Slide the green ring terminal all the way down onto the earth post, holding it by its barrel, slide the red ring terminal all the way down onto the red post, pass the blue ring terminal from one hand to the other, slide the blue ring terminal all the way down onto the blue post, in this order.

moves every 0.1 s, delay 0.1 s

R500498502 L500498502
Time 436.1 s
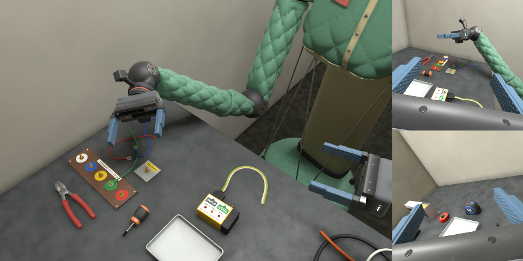C547 R463642373499507400404528503110e556707479 L560630345412507547548511587110e708692359

R500497501 L500497502
R500493501e499493498 L500493502e497495499
R501488501e499487499 L501487501e497489500
R501482502e499482499 L501482501e497483500
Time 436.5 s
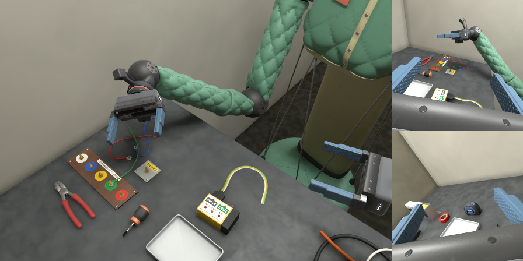C547 R463640373499507400404528503110e555707479 L560628345412507547548511587110e708691359

R500478502e498479498 L500478502e497481498
R500474502e497477497 L500474502e496478496
R500473502e497477497 L500473502e496478496
R500476501e498478498 L500476502e496480498
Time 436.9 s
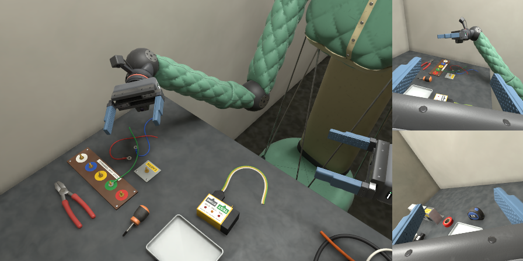C547 R463630373499507400404528503110e555698479 L560618345412507547548511587110e707682358

R500478501e498479498 L500478501e497481499
R501478502e498479498 L501478501e497480499
R501479502e499479499 L501479502e497481500
R500480502e499479499 L500480502e497481500
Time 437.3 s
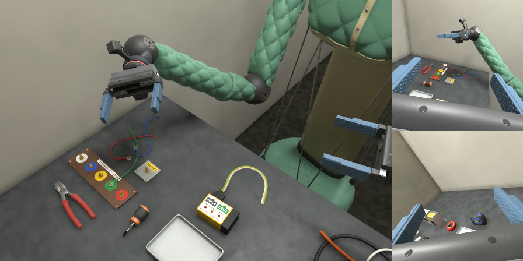C547 R464621373499507400404528503110e555689479 L560608345412507547548511587110e707673357

R500478502e498478498 L500478502e496480499
R500478501e499478498 L500478502e497480499
R500479501e499478498 L500479502e497480500
R500479502e499478498 L501479501e497480500
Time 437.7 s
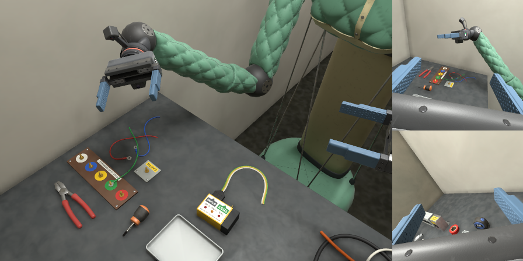C547 R463612373499507400404528503110e555680479 L560600345412507547548511587110e707664358

R501477502e498478498 L501477501e496480499
R501477502e498478498 L500477502e496480498
R500478502e498478498 L500478502e496480499
R500479501e498478498 L500478502e496480499
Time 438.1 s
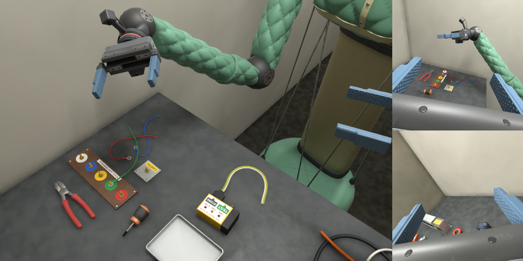C547 R464603373499507400404528503110e555671479 L560590345412507547548511587110e707655358

R500478501e498478498 L500478502e496480499
R500479502e498479498 L500480502e497481499
R500482502e499480499 L501482502e497482501
R501488502e501483500 L501487502e497486503
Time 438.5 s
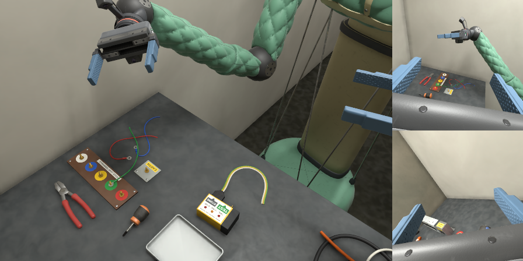C547 R463594373499507400404528503110e555662479 L560582345412507547548511587110e708646358

R501493502e500489499 L500492501e497492501
L500497501
hold
hold
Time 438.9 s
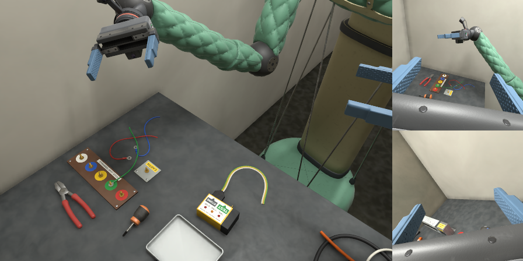C547 R464592373499507400404528503110e556657479 L560580345412507547548511587110e708642359

hold
R500498502500500500460
R499503503501500500460
R498509504503501500460
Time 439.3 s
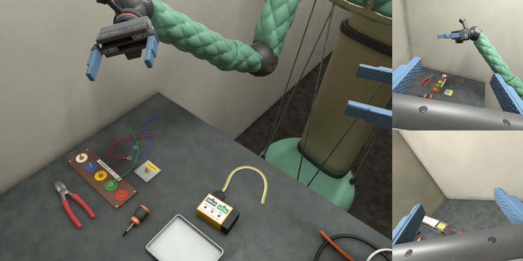C547 R463593373499508400404528503107e556657479 L560580345412507547548511587110e708642359

R495520505507502500460
R493530506510503499460 L500498502
R491542508514505499467
R489549509517505499500
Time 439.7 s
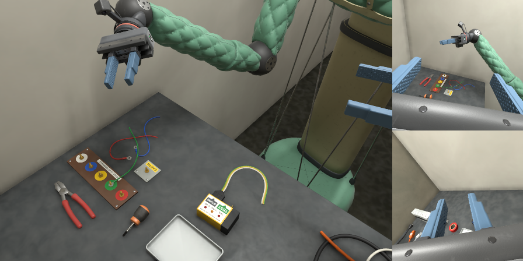C547 R461604375495520402404528510024e556659483 L560580345412507547548511587110e708642359

R488552510517505499500
R488552510517506500500
R489553510518506500500
R488552511518506499500e491501511
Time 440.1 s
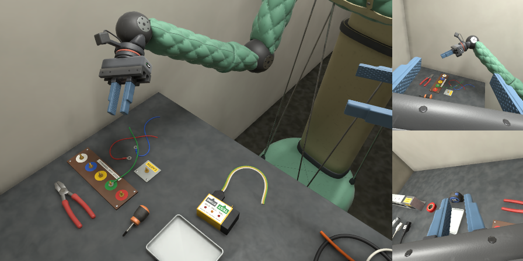C547 R456628378488545411406524525022e555661490 L560580345412507547548511587110e708642359

R487554512518506499500e499500499
R488552512518506499500e507498487
R490552511518506499500
R489552512518506500500
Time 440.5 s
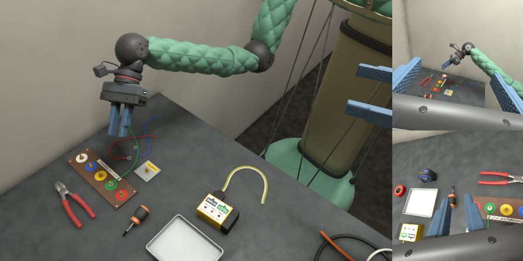C547 R450652383481567428409517539022e556662491 L560580345412507547548511587110e708642359

R488552513518507500500e503496485
R489549511517506500500e504494481
R492545507514505500500e496494489
R491539506512504500500e490495495
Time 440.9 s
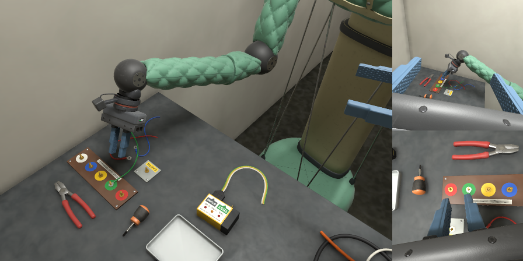C547 R445676387476583450413505550022e557661487 L560580345412507547548511587110e708642359

R492529502508503500500e490495494
R494519499504502500500e491495494
R498511499
R499505500
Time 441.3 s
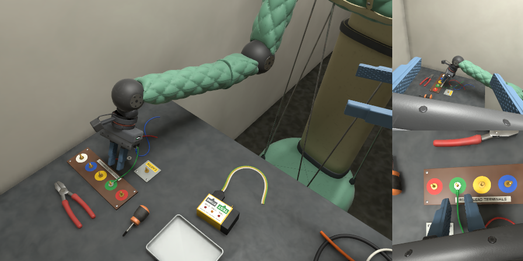C547 R442688387475588459415500553022e555660486 L560580345412507547548511587110e708642359

R500502500
hold
hold
hold
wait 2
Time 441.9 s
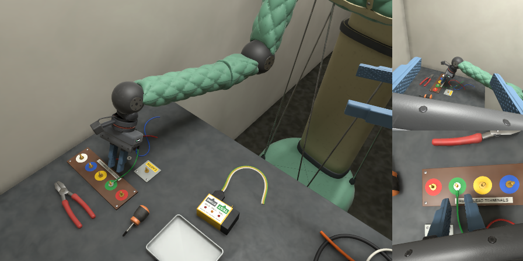C547 R442689387475588459415500553022e555660486 L560580345412507547548511587110e708642359

R500497502
hold
R501497502
hold
hold
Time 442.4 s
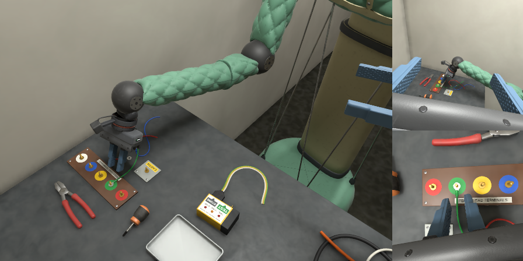C547 R442689387475588459415500553022e555660486 L560580345412507547548511587110e708642359

R499502501499499500500
R498505499498498501500
R497510498497497502500
R497513497495496503500
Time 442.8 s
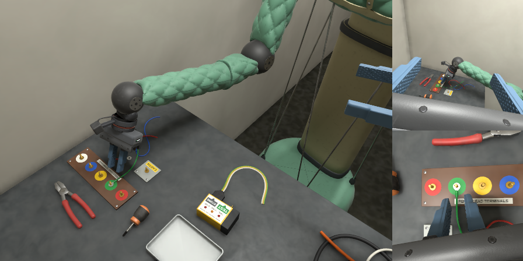C547 R441690387475587458415500552022e554660486 L560580345412507547548511587110e708642359

R497514496495496503500
R497512496496496502500
R497509496
R498507497499499501500
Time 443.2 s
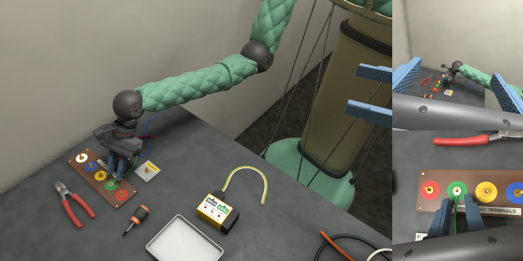C547 R440696384474583451412500547022e554661488 L560580345412507547548511587110e708642359

R499503498
R499502500
hold
hold
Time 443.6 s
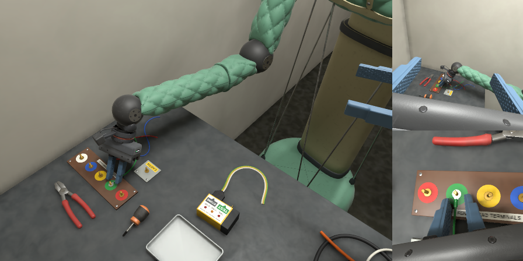C547 R439699383474583450411500546022e554660488 L560580345412507547548511587110e708642359

R500498501500500500478
hold
hold
hold
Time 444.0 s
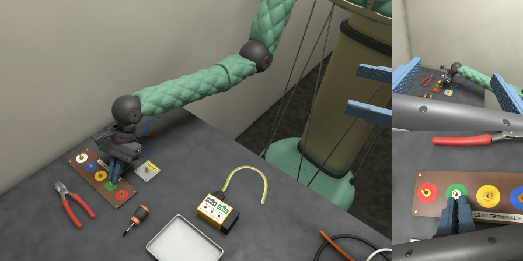C547 R439699383474583450411500546005e553660487 L560580345412507547548511587110e708642359

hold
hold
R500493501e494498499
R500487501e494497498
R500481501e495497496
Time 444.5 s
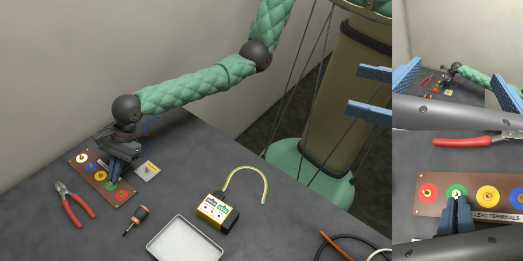C547 R439698383474583451411500546005e553660488 L560580345412507547548511587110e708642359

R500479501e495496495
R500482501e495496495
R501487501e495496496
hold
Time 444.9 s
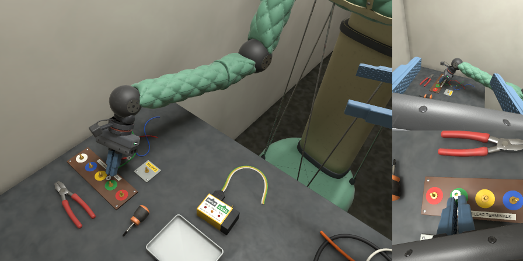C547 R439690383474583450411500546005e553660487 L560580345412507547548511587110e708642359

R500497501
hold
hold
R504498504500499500500
R509498507501497500500
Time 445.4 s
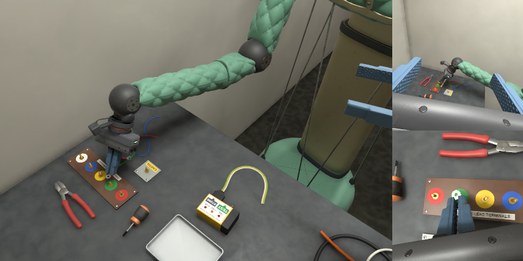C547 R439689383474583450411500546005e552660487 L560580345412507547548511587110e708642359

R517500513503493500500
R525501518504490500500
R532501522504487500500e508510523
R537501524504485500500e508511528
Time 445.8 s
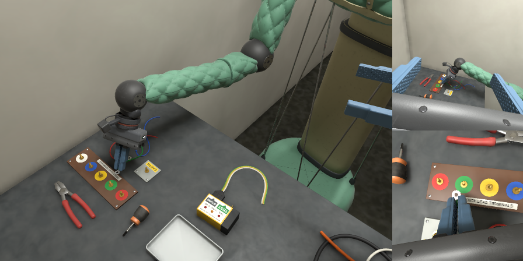C547 R446689388478585452407498538005e556662492 L560580345412507547548511587110e708642359

R534503523504486500500e507509525
R528505519503489500500e505506519
R519506513502492499500
R511506508501495499500
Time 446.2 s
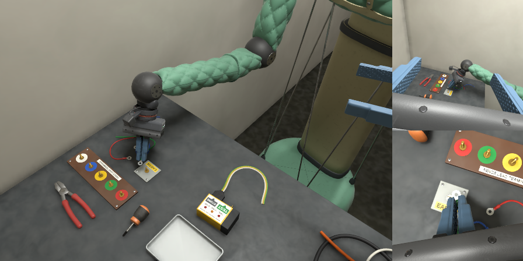C547 R460691397487587453402495518005e561667505 L560579345412507547548511587110e708642359

R505504504
R502502502
hold
hold
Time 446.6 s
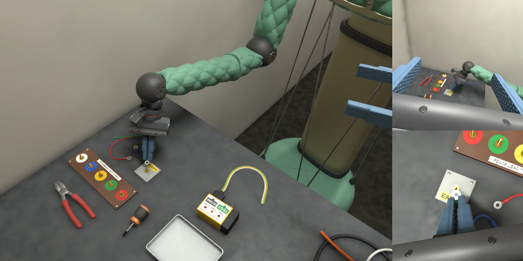C547 R463694399490588454401496514005e562668507 L560580345412507548548511587110e708642359

R499499497499500501500
R499501493497500501500
R499501493
R500501496498500500500
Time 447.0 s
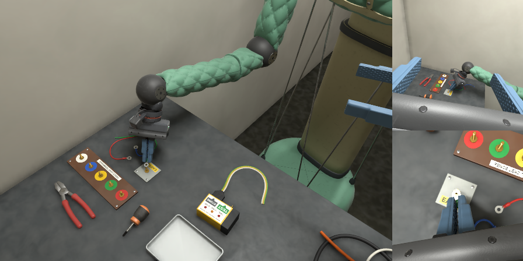C547 R463694397489587452401496514005e562668506 L560580345412507547548511587110e708642359

R500501499
R500501501
R500501501
R500501501
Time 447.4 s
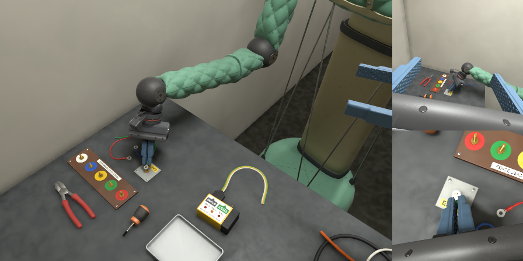C547 R463695396489586450401496514005e562668506 L560580345412507547548511587110e708642359

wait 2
R500499502
R500501502
R500503501
R500504501
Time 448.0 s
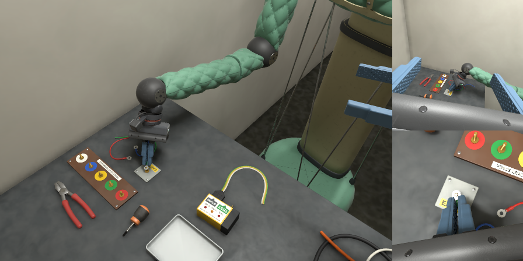C547 R463696396489586450401496514005e562668506 L560580345412507547548511587110e708642359

R500503501
R500503501
R500503501
R500502501
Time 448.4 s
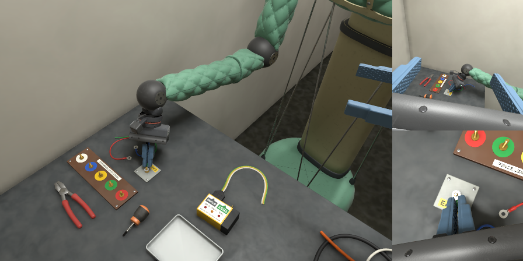C547 R463698396489586451401496514005e563668506 L560580345412507547548511587110e708642359

hold
hold
R500498501500500500512
hold
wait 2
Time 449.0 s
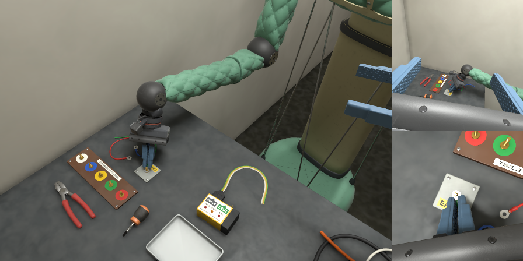C547 R463699396489586451401496514005e563668506 L560580345412507547548511587110e708642359

hold
hold
hold
hold
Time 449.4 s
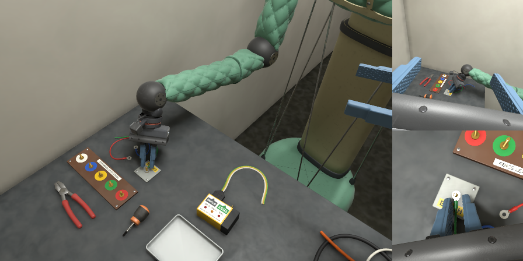C547 R463699395489586451401496514017e563668506 L560580345412507547548511587110e708642359

R501497502
R501494503
R501489505
R501485506500499501500
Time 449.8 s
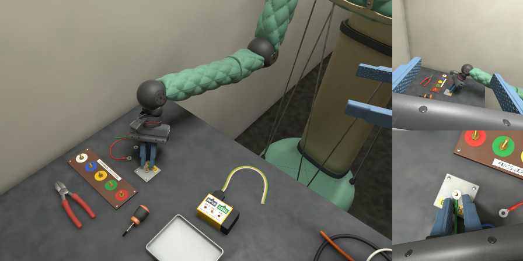C547 R463697396489586451401496514017e563668506 L560580345412507547548511587110e708642359

R500483507502497503500
R499484508503495505500e487498507
R496487507505491508500
R494491506508487511500
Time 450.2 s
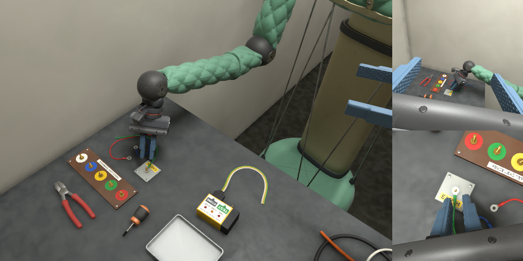C547 R463691399487587453401489508017e561668509 L560580345412507547548511587110e708642359

R493494505510484514500
R492497504511483514500
R493499504510484512500
R494499503508487510500
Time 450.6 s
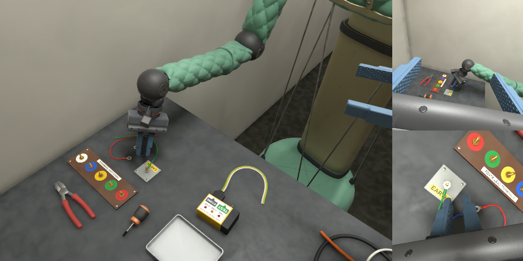C547 R459689400479590463406470481017e551666515 L560580345412507547548511587110e708642359

R496499503506492507500
R498499502503495503500
R499499502501497501500
hold
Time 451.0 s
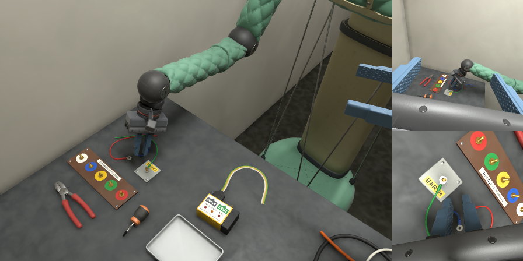C547 R458690401475591467412464468017e546665518 L560580345412507547548511587110e708642359

hold
R500499501500500500500
R500500501502498502500
R498501502505494504500e492497496
R496501502508489506500e492496493
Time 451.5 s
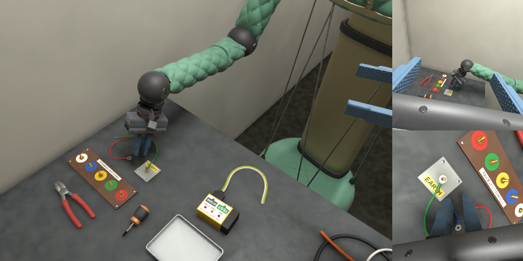C547 R458690401474591469414463464017e545664519 L560580345412507547548511587110e708642359

R494502503511485508500e491495491
R493502503514482510500e490495490
R492503504516479511500e489494490
R491502505518478510500e489494489
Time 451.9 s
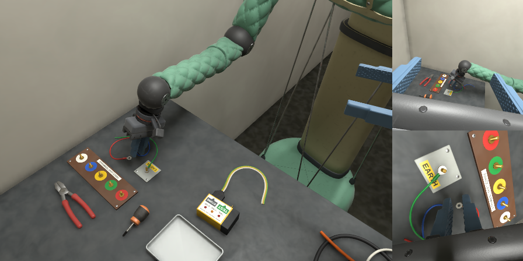C547 R455692402468593479432462438017e542663517 L560580345412507547548511587110e708642359

R490500505520477510500e488493488
R489500505521477510500e488493488
R490499506520479509500e489493490
R491498505518481507500e490494490
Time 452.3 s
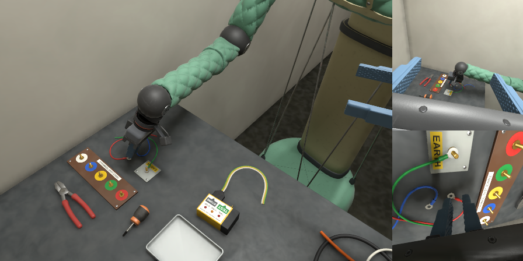C547 R450693403459591495463478410017e538661514 L560580345412507547548511587110e708642359

R492497505516484506500e491494490
R493497504513487504500e493495491
R495497503509491503500e494496492
R498497502505496501500e496497494
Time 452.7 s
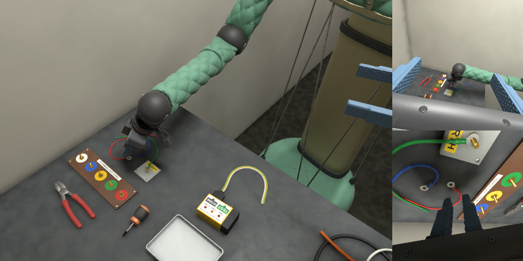C547 R447692405452588505486498401017e534659512 L560580345412507547548511587110e708642359

hold
R500498501500500500500
hold
hold
R498502502
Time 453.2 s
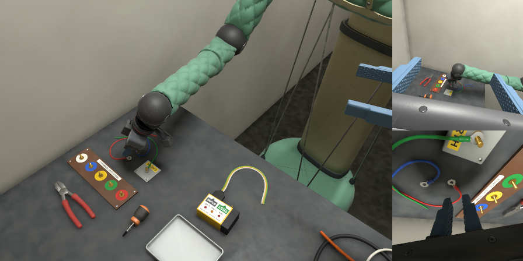C547 R446692405452587506488501401017e534659512 L560580345412507547548511587110e708642359

R496507502499500501500
R493512502
R492514502
R492513502
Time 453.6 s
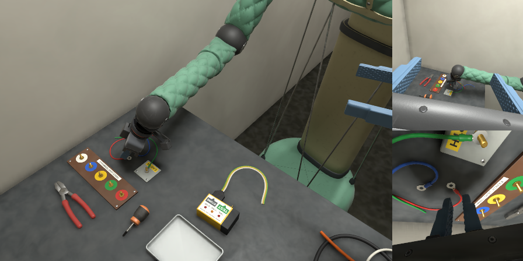C547 R444696405451587506488500401017e534659512 L560580345412507547548511587110e708642359

R495510502499499500500
R497505501
R498502502
R499500501
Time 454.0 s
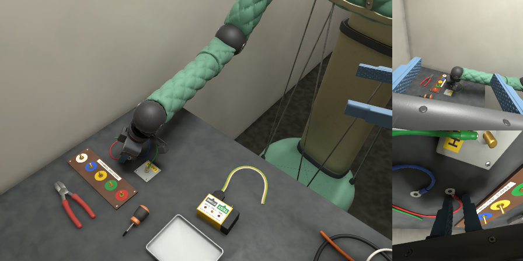C547 R442700405451587505489499401017e533659512 L560580345412507547548511587110e708642359

R500500501
R500499501500500500483
hold
hold
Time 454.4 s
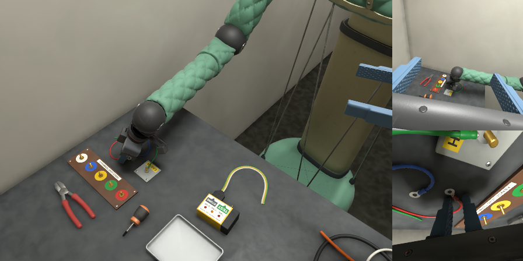C547 R441701405451587505489499401016e533658512 L560580345412507547548511587110e708642359

hold
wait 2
R501496501
R500493501
R498489500500502500500
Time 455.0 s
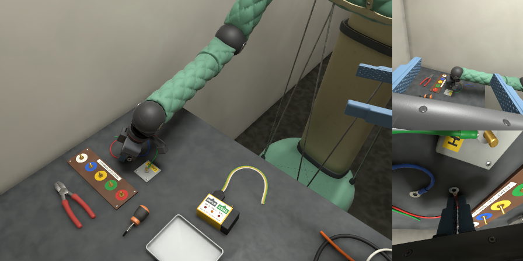C547 R442700405451587505489499401005e533658512 L560580345412507547548511587110e708642359

R496485499501504500500
R491483495502508501500
R485483490502513501500
R483486484503519501500
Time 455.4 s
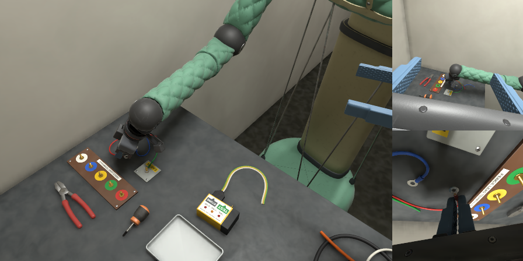C547 R439695404451587509483501402005e532657507 L560579345412507547548511587110e708642359

R486490480504523502500
R495492474503524502500e491470439
R504492469501525501500e494467437
R514494468500524501500e499467438
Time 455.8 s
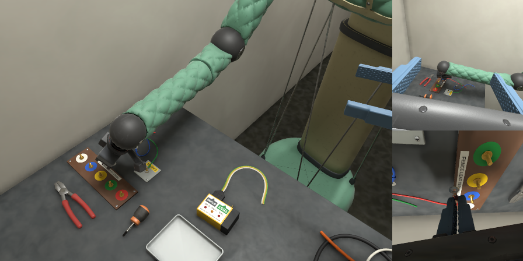C547 R433691395455585529452504413005e528647485 L560580345412507547548511587110e708642359

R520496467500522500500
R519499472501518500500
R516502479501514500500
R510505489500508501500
